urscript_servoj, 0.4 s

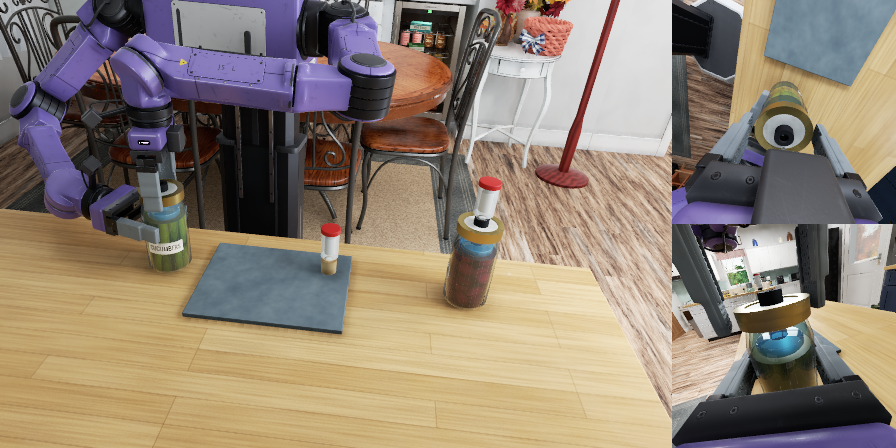R joints 27 41 123 100 129 41 -109, 449 21 88, 11 99 -5, 99 -11 0, 75. L joints 84 24 96 102 -56 -116 -140, 449 18 151, 0 0 -100, 97 24 0, 85. Torso joints 748. Base. Camera 1160 456 579, -84 -15 -52, -21 98 5
servoj([0.4672, 0.7137, 2.1474, 1.7479, 2.2468, 0.7194, -1.8943]) # right
rq_move(52) # right
servoj([1.4641, 0.4170, 1.6714, 1.7717, -0.9842, -2.0197, -2.4516]) # left
rq_move(24) # left
set_torso([0.748])
set_base([0.000, 0.000, 0.0000])

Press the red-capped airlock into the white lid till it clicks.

servoj([0.4710, 0.7150, 2.1453, 1.7478, 2.2446, 0.7220, -1.8936]) # right
rq_move(104) # right
servoj([1.4979, 0.4196, 1.6869, 1.7742, -0.9302, -2.0523, -2.4406]) # left
set_torso([0.746])
